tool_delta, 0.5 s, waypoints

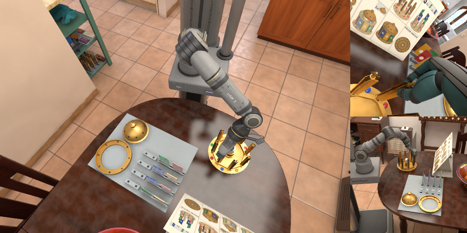R 178 775 252, -1 100 1, -78 0 -63, 3, tips 13 28 104, 13 49 105, 6 37 54. Base. Camera 918, -2 87 49, 100 2 0

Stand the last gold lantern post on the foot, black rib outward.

R500499516500501502497t500507498i501493497m500500500
